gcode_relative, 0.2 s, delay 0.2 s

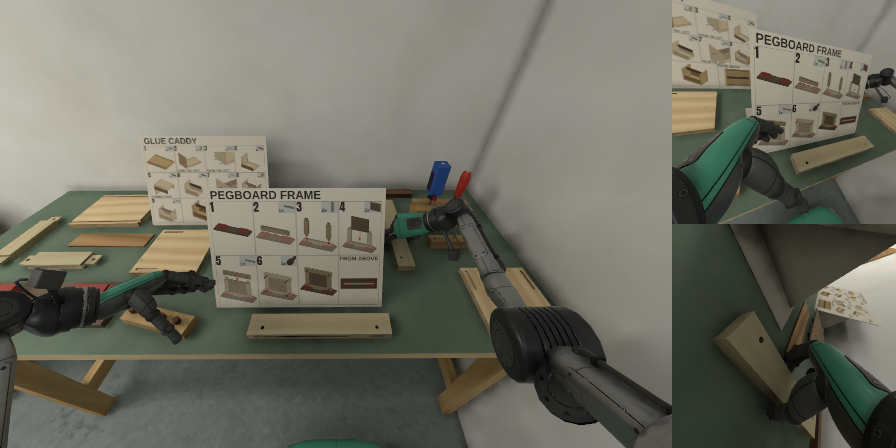R 649 -202 19, 52 1 -86, -2 100 0, 57, tips 15 10 125, 23 84 126, 6 81 125, -10 40 66, -22 39 59. L 336 275 141, -11 -74 -66, -99 6 9, 96, tips 15 12 123, 21 -106 124, 4 -106 125, -13 -107 122, -28 -104 102. Base. Head 0 39. Camera 102 0 559, 75 0 -66, 0 -100 0

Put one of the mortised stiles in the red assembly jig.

T1 G91 G1 X0.0 Y0.0 Z0.0 A0.0 B0.0 C0.0 S47.4
T1 M100 (thumb) 0.0 3.1 0.0
T1 M100 (index) -0.1 -3.2 0.0
T1 M100 (middle) 0.0 2.4 0.1
